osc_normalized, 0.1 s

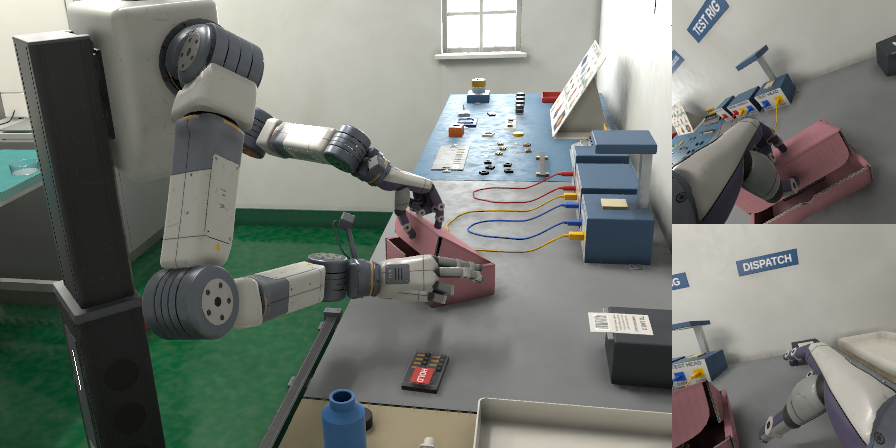R 414 -312 96, 86 7 -50, 31 -85 43, 96, tips 15 -12 123, 24 105 124, 6 104 126, -10 40 66, -21 40 59. L 495 -139 122, 14 -17 -97, -95 25 -18, 25, tips 15 -19 125, 16 -74 125, 6 -43 74, -10 -40 66, -21 -39 59. Base. Camera -353 -1232 657, 48 81 -35, 85 -53 -6

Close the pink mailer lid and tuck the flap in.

[0.003, -0.008, -0.002, 0.000, 0.000, 0.000, -1.00, 0.000, 0.026, 0.003, 0.000, -0.032, 0.003, 0.000, -0.038, 0.000, 0.000, 0.000, 0.000, 0.000, 0.000, 0.000, 0.000, 0.000, 0.000, 0.000, 0.000, 0.000, 0.80, -0.004, 0.011, 0.003, -0.001, -0.007, -0.003, 0.000, 0.000, 0.000, 0.000, 0.000, 0.000, 0.000, 0.000, 0.000, 0.000, 0.000, 0.000]
